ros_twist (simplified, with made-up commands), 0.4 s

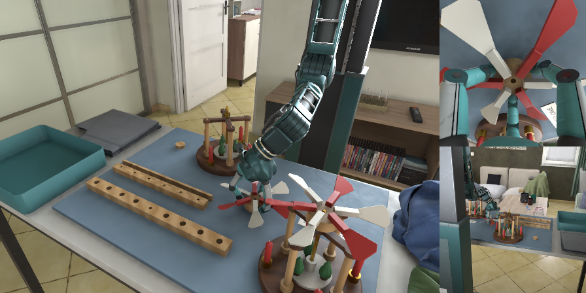R 455 -38 37, -1 1 -100, -45 89 1, 51, tips 0 -33 152, 30 17 152, -29 17 152. Base. Camera 1016 179 566, -74 -43 -52, -51 86 1

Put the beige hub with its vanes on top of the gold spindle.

twist: {linear: {x: -0.079, y: -0.084, z: 0.180}, angular: {x: 0.15, y: 0.13, z: -0.17}}
gripper: {position: 0.037}
thumb: {thumb_x: 0.000, thumb_y: 0.000, thumb_z: 0.000}
index: {index_x: 0.000, index_y: 0.000, index_z: 0.000}
middle: {middle_x: 0.000, middle_y: 0.000, middle_z: 0.000}
cmd_vel: {linear: {x: 0.000, y: 0.000}, angular: {z: 0.000}}
